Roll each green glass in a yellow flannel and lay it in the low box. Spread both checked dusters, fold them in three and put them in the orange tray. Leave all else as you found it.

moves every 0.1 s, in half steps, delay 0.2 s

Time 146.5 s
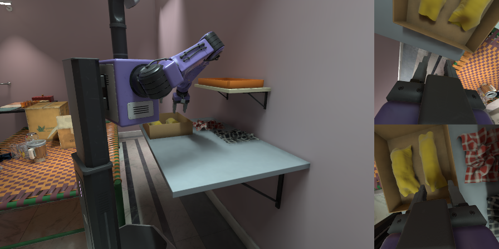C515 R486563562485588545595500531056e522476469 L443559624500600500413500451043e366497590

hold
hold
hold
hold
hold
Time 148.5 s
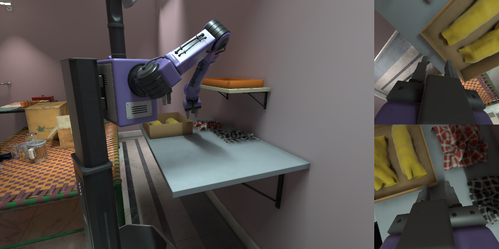C515 R509570547501580560598486517040e530474452 L464562621506600500453503412046e385488592

R549546509508518501500 L561512491497454494500e553494498
R538542519507512503500 L563514488498454490500e549498499
R532540529503506506500 L565516488500454488500e542500498
R523538538501502508500 L568518485499454486500
R519536545499500508500 L568520485499456484500
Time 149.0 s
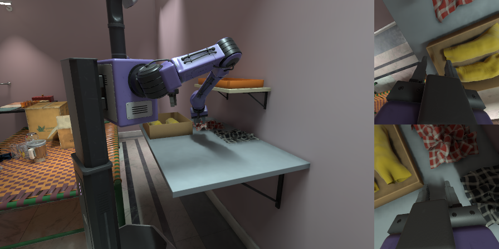C515 R519580549507576564599487504040e537488451 L477564618510600501484502401046e396486592

R513534550498500509500 L568522485499456484500
R512530553498500509500 L565524486499456484500
R506528554498500509500 L561526489501454484500
R504524552498500509500 L557528489499456484500
R501518549 L550532493500464488500
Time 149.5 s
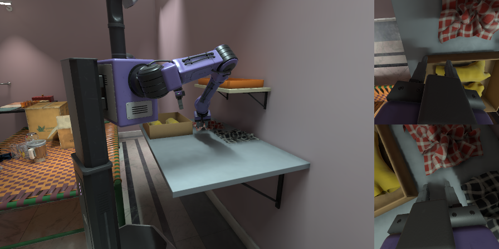C515 R523587557503577564600493504040e534490459 L489568616518598505513502401046e404486591

R498514545499498506500 L540536495499474494500e542516494
R496512543499498504500 L534542498498484500500
R498510545499498504500 L528550497497492505500
R499504547498498502500 L524558498496498509500
R496502545498496502500 L520562498496500511500
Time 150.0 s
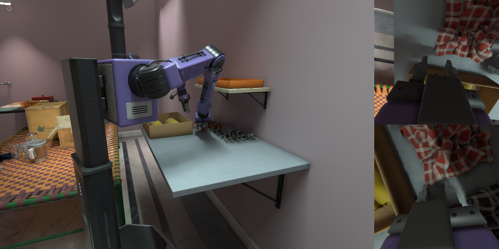C515 R522592568498578562600498505040e519486478 L500576614523597509537500407046e415488589

R493500538e437510546 L516556499496500509500
R493500528e468512524 L512546500497500507500
R497500517e488510510
Re495506505 L502514500
R498500502
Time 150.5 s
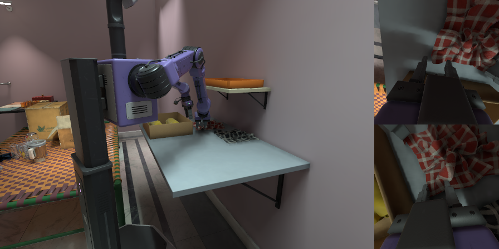C515 R521592576496579562600500507040e504486489 L504587614516598506538500407046e423496587

hold
hold
hold
R498504500 L502504502500500502500
R496508503e508508499 L503510504499500504500
R497512505e510514500 L505520505498500509500
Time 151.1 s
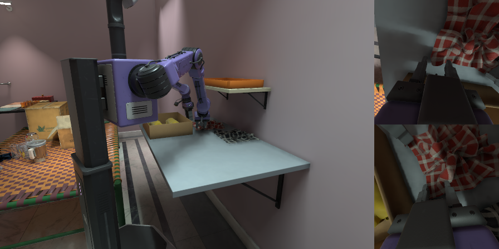C515 R521592577496579562600500507040e504487489 L504589614516598506537500407046e424496587

R499514506e511518502 L507526505496500511500
R501514506e510516500 L505530503
R499512504e512514498 L502528502497500507500
R498508502e515512495 L500526500
R498506500e511508496 L500524500
